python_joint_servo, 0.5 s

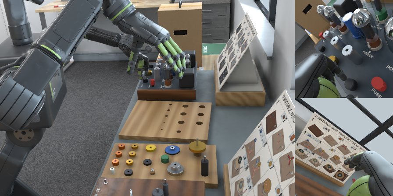R joints 131 65 -85 105 -93 104 -129, 422 -337 453, 0 0 -100, 97 -26 0, 96, tips 15 -12 123, 21 106 124, 4 106 125, -13 107 122, -28 104 102. L joints 61 91 -76 113 46 -75 95, 391 527 105, 1 -1 -100, -48 -88 0, 19, tips 15 -23 124, 15 -69 125, 7 -44 65, -10 -42 56, -22 -42 51. Torso joints 437. Base. Camera 399 -1087 735, 0 91 -42, 100 -3 -7
right.servo_j([2.283, 1.133, -1.484, 1.835, -1.615, 1.820, -2.246])
right.gripper.move(0.096)
right.move_thumb(0.015, -0.012, 0.123)
right.move_index(0.021, 0.106, 0.124)
right.move_middle(0.004, 0.106, 0.125)
right.move_ring(-0.013, 0.107, 0.122)
right.move_little(-0.028, 0.104, 0.102)
left.servo_j([1.068, 1.582, -1.326, 1.974, 0.807, -1.314, 1.651])
left.gripper.move(0.019)
left.move_thumb(0.015, -0.023, 0.124)
left.move_index(0.015, -0.069, 0.125)
left.move_middle(0.007, -0.044, 0.065)
left.move_ring(-0.010, -0.042, 0.056)
left.move_little(-0.022, -0.042, 0.051)
torso.move(0.437)
base.move(0.000, 0.000, 0.000)

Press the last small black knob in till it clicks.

right.servo_j([2.283, 1.132, -1.485, 1.835, -1.615, 1.820, -2.245])
left.servo_j([1.042, 1.575, -1.342, 2.013, 0.774, -1.320, 1.710])
left.move_index(0.015, -0.070, 0.125)
left.move_middle(0.007, -0.043, 0.074)
left.move_ring(-0.010, -0.040, 0.063)
left.move_little(-0.021, -0.039, 0.060)
